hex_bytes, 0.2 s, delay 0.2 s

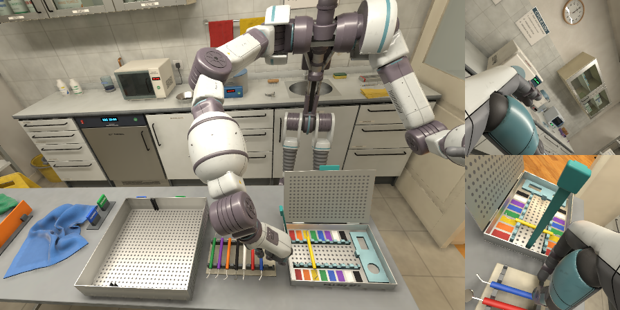R 49 635 351, -16 97 16, 96 19 -21, 2, tips 21 42 153, 24 74 155, 9 54 92. L 430 292 294, -100 -1 -1, -1 12 99, 119, tips 21 14 152, 30 -130 154, 6 -130 154. Base. Camera 703, -5 60 80, 100 8 0

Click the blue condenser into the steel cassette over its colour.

7F97F880E800800800FB6800800800800800800800800800800800800800800800000800800800800800800800800800800800800
